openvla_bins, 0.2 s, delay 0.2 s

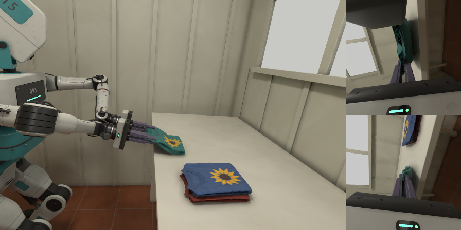R -90 114 860, 95 22 20, -27 93 25, 8. L -106 75 987, 95 22 20, -27 93 26, 9. Base. Camera 434, 9 -95 -29

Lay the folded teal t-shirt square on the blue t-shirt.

138 115 125 126 124 139 12 137 114 125 126 124 140 16 128 128 128
